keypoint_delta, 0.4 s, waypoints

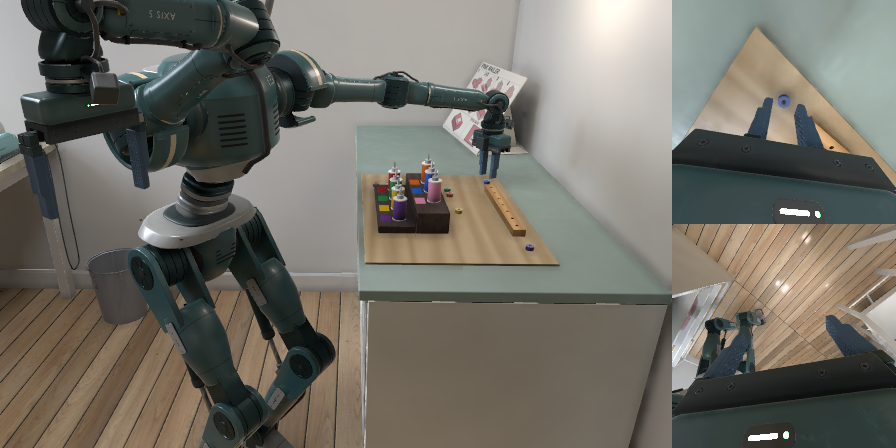R -284 229 621, 0 100 0, -59 0 -81, 110. L 451 525 1576, 0 100 -1, 48 -1 -88, 32. Base. Camera 568, 0 40 92, 100 0 0

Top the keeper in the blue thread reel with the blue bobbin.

R500500500 L500520500500499501500499501 B500500500
